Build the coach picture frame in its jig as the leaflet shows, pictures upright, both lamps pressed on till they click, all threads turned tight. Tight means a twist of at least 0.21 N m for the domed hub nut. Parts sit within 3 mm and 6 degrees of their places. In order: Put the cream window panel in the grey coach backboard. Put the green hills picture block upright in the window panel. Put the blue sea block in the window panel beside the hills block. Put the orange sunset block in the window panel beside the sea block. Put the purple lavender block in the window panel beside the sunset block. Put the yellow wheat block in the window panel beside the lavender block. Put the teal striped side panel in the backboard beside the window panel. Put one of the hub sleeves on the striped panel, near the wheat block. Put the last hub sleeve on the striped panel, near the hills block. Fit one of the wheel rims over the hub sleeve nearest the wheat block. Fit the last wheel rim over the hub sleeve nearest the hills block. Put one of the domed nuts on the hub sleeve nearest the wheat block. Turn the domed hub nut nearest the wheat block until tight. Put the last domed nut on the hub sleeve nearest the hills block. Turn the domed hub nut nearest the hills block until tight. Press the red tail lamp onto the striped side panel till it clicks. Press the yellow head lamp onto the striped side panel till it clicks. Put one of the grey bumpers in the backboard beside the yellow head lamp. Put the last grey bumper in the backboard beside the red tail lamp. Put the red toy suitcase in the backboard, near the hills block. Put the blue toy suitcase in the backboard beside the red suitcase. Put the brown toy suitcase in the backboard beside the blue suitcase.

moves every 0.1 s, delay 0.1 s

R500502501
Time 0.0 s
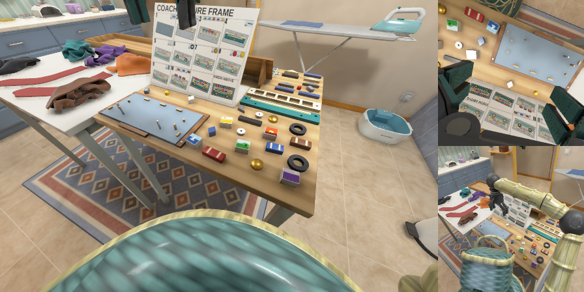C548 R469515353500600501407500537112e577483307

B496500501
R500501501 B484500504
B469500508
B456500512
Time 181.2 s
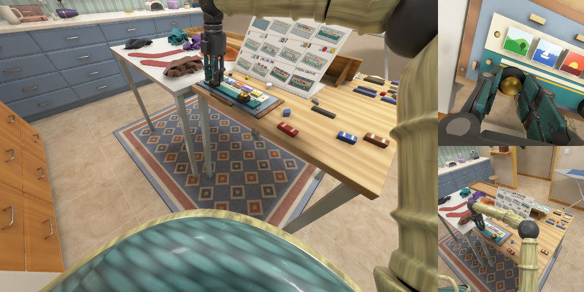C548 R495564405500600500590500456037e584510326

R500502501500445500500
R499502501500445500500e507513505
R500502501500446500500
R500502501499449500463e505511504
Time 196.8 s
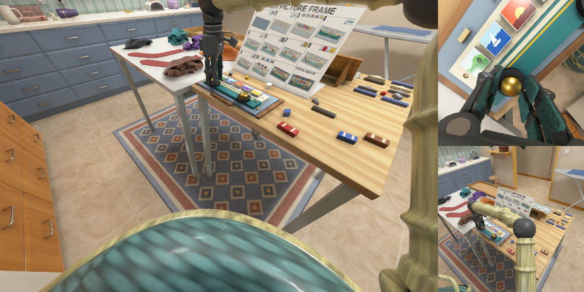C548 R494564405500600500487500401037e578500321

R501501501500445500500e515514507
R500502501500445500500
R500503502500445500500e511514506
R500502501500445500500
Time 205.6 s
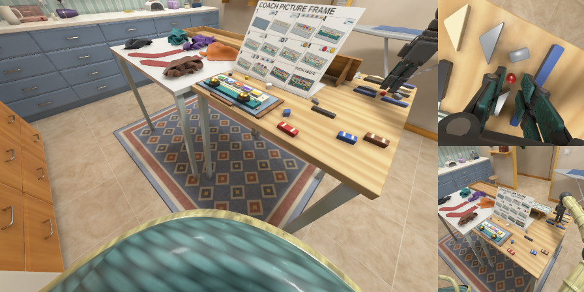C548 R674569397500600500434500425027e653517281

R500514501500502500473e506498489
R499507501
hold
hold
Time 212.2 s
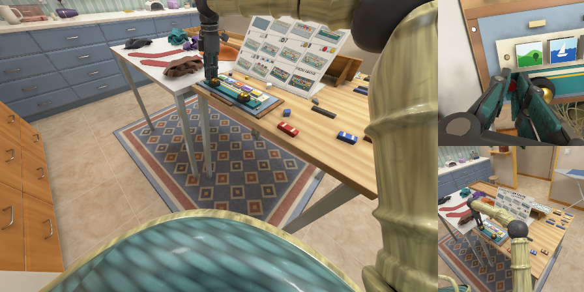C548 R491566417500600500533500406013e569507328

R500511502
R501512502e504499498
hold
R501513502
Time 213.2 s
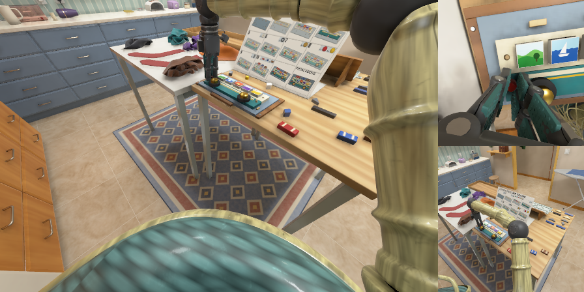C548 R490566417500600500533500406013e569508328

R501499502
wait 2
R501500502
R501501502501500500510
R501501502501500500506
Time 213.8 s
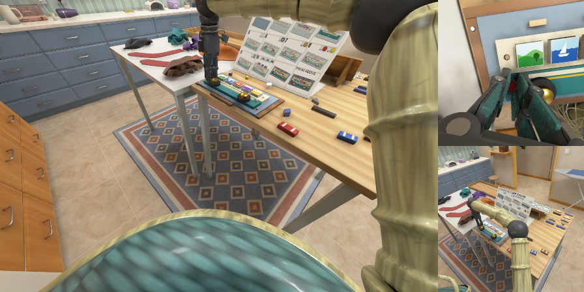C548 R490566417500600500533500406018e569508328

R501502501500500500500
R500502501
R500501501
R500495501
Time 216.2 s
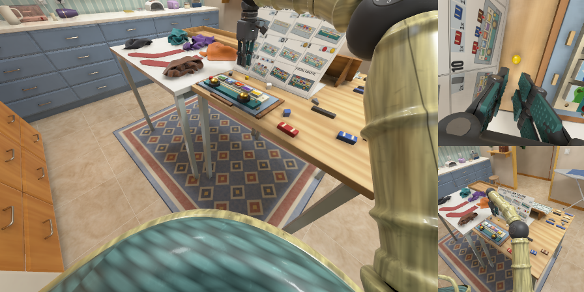C548 R529559439500600500413500450023e570510329

R506493496500534500500
R506494497500535500500e503479486
R506495497500535500500e503480486
R507494497500535500500e501479485
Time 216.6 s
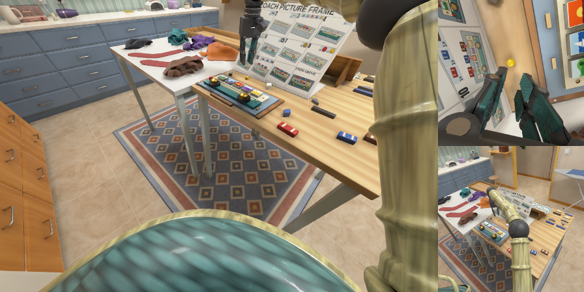C548 R531556437500600500400500493024e570505326

R509495498500535500500e500479485
R509497499500535500500e500480486
R510499499500535500500e499481487
R510499500500535500500e498483487
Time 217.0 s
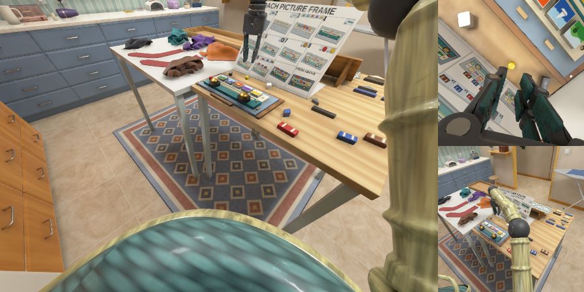C548 R536553436500600500414500550024e569500323

R510498502500535500500e496484489
R509497504500532500500e495486491
R506501503500520500500
R502505502
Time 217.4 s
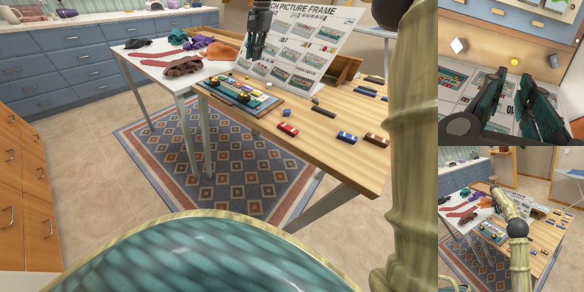C548 R539552436500600500437500578024e568499322

R501505502500501500500
hold
hold
R496508499499497500500
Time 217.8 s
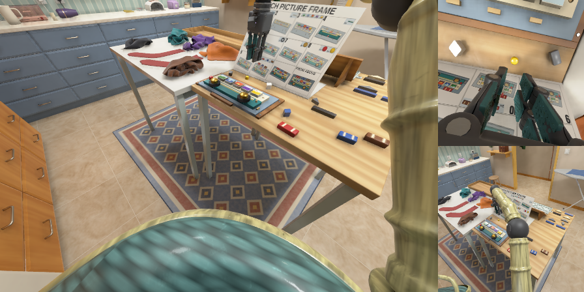C548 R539553436500600501438500579024e568499322

R492516496499494500500
R489525494500491500500
R489530493500490500500
R492532495500491500500
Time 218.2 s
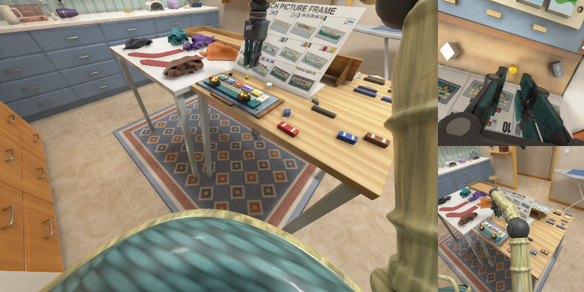C548 R534564433500600500428500570024e569498321

R496530498500494500500e508494495
R499523500
R500516501500499500476
R500509501
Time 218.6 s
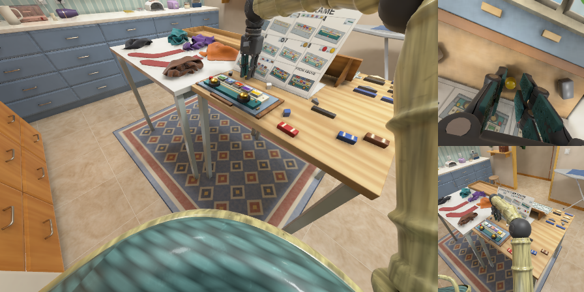C548 R533572433501600500426500567023e571500322

hold
hold
hold
hold
R500494501
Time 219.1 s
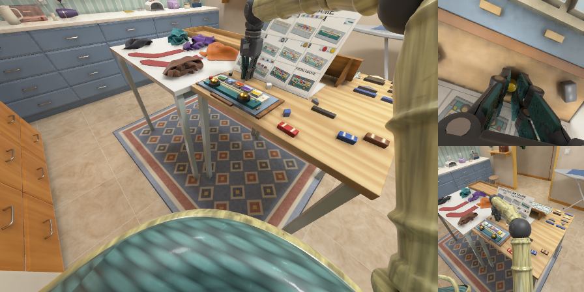C548 R533573433501600500425500567013e571500322

R500485501
R500474501500499500500
R500470498499497500500
R500474482499494500500
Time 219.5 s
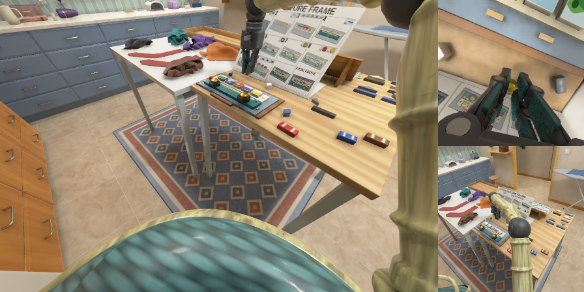C548 R533562432501600500424500565013e569497321

R500481463500493500500e521459461
R501489446500492501500
R502497439499491501500
R500502437499490500500e527460446
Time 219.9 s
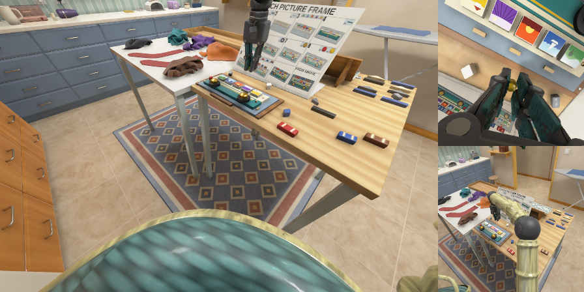C548 R534557408500600501416500554013e580481304

R500501437499490500500e526466447
R501501438498491501500e524470449
R501502440498492500500e522473451
R500504447499493500500e519479456
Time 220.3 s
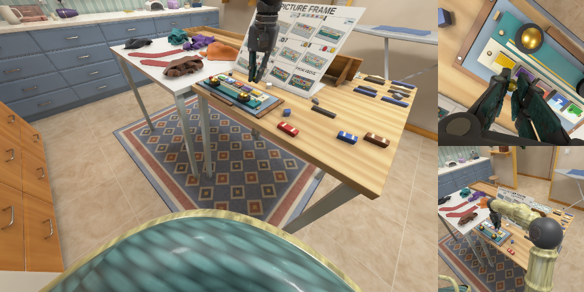C548 R534557384500600501410500544013e591470285

R500507456499494500500
R500513473
R500518488
R500516497
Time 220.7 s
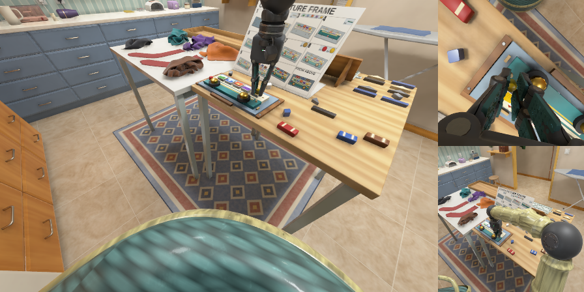C548 R534561371500600501408500539013e595466277

R500510500
hold
hold
hold
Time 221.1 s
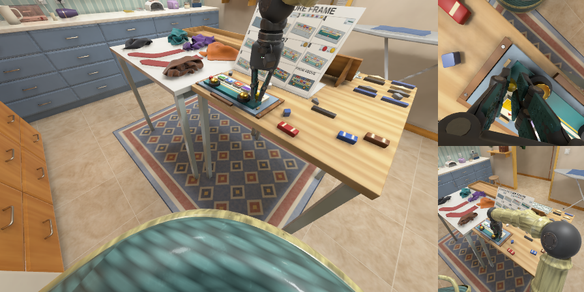C548 R534563371500600500408500539013e595467278

hold
R501502500
R501503499
R500504500
R500505501
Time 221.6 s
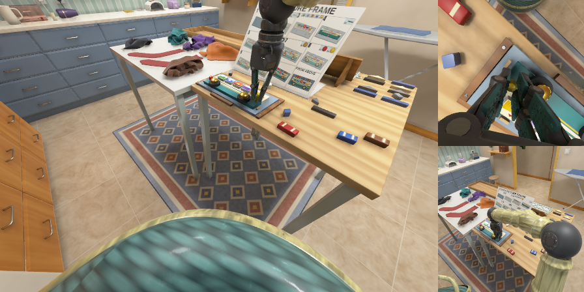C548 R534563370500600500408500539013e595467278

R500505501
R500503500
R499502500
R499502502
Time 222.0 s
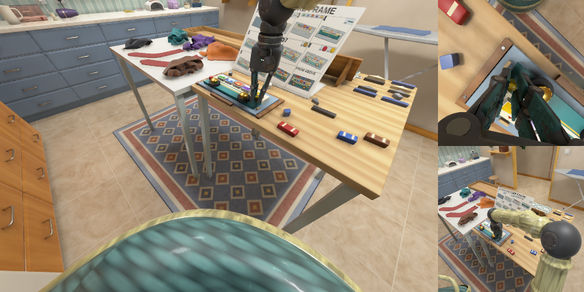C548 R534564370500600500408500539013e595467278

hold
R502503502
hold
R501502500
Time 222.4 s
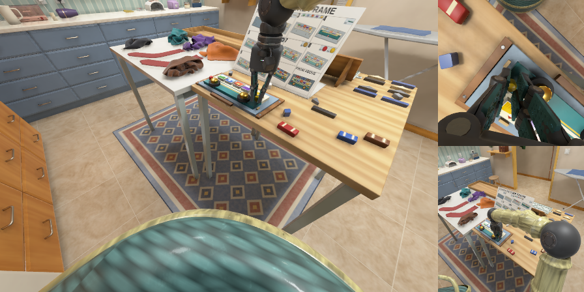C548 R534565370500600500408500539013e595467278

R501503500
R500504500
hold
hold
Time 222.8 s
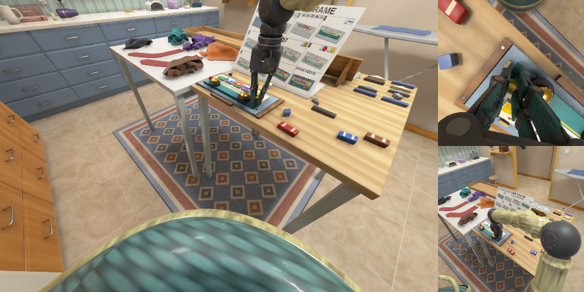C548 R534565370500600500408500539013e595467278

hold
R500505501
R500509501e503498496
R500510501e503499497
R500511501e500498496
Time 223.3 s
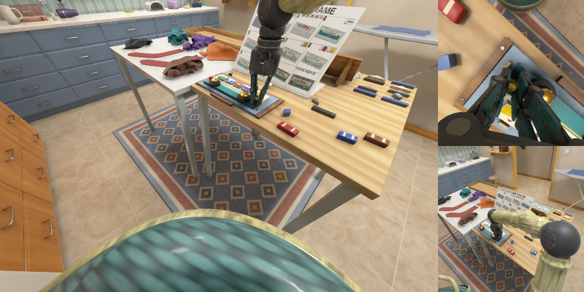C548 R534567370500600501408500539013e596468279

Re498497495
hold
hold
R501506501
R500502501
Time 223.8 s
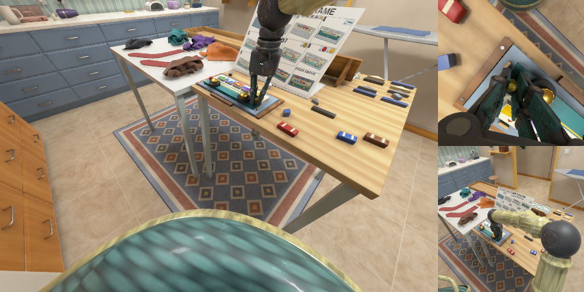C548 R534567370500600501408500539013e596468279

R500500501
R500499501
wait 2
R500500501
R500501501500499501510
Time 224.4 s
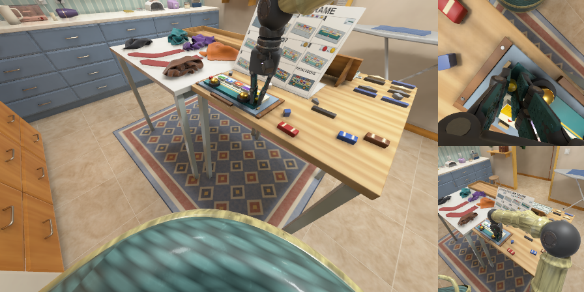C548 R534566370501600500408500539013e595467279

R500501501500499501506
hold
hold
R500501501
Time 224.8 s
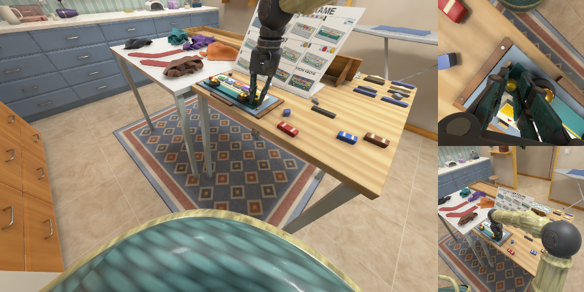C548 R534566370500600500408500538019e596468279

R501495501
R502488501
R509483500499497500500
R520484500499492500500
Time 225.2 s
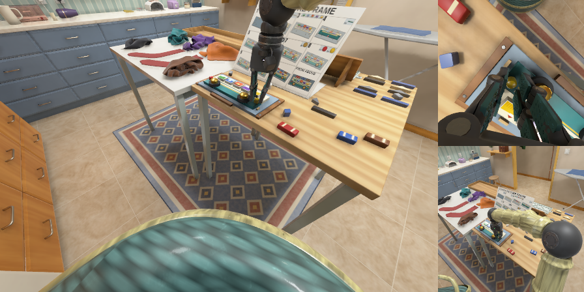C548 R536561370500600500407500537019e597467277

R536490500500487500500e531503481
R548496499500483500518e541509480
R556500499500480500500e546513479
R559501499500478500500e546515477
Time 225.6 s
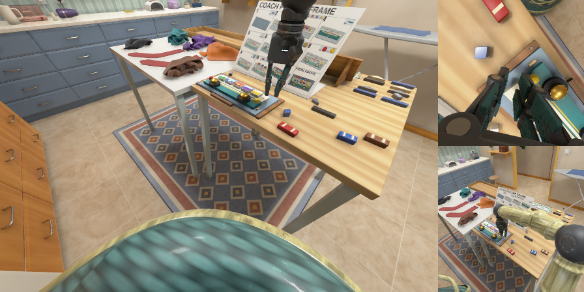C548 R554558370500600500401500513037e614472272

R561501499500478499500e545517477
R561501499500479499500e542518477
R560502501499479500500e539519477
R560502502499478500500e536520478
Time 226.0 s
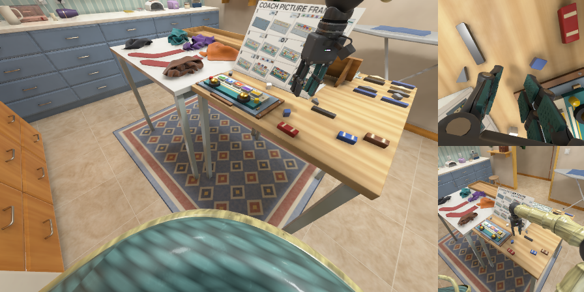C548 R577558369500600500401500485037e633482265

R561502504500478499500e533520479
R560502505500478499500e530520481
R559502508500478499500e526520484
R559503511500478499500e523520488
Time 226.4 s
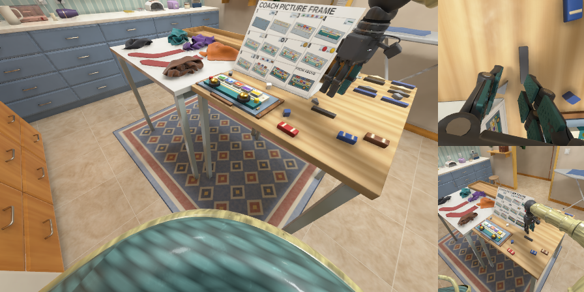C548 R606558371499600500413500450037e646493261

R559503514500479499500e520519492
R559503515500479499500e517518495
R558503516500478500500
R558502517500478500500
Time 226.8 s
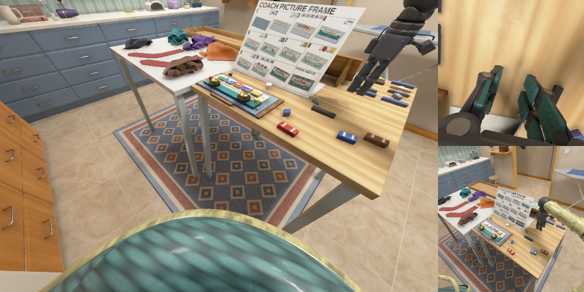C548 R629558376500600500431500428037e654503262

R558502518500478499500
R558502518500478499500e508514504
R556501517500479499500e507515506
R554502517501480499500e505512507
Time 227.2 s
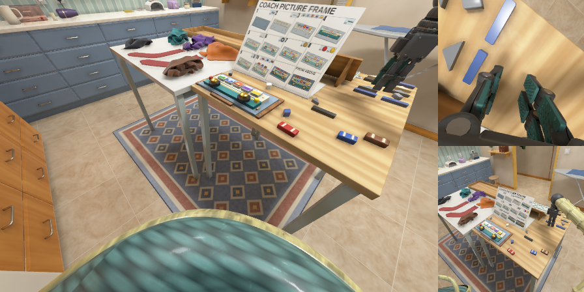C548 R657559384499600499461499408037e657511267

R547501516501483499500e502509507
R539501514500485499500e500506506
R530501511500488499500e500504504
R521501509501492499500
